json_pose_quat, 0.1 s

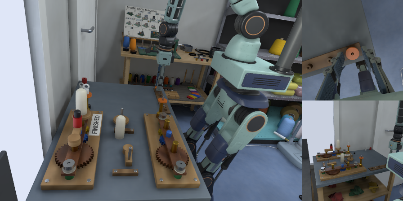R 335 -137 38, 0 0 -100, -8 -100 0, 49. Base. Camera 572 824 447, -19 -87 -46, -98 14 15
{"arm": {"position": [0.335, -0.137, 0.038], "rotation": [0.001, 0.999, -0.041, -0.001], "gripper": 0.049}, "base": [0.000, 0.000, 0.000]}

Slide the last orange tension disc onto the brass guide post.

{"arm": {"gripper": 0.023}}
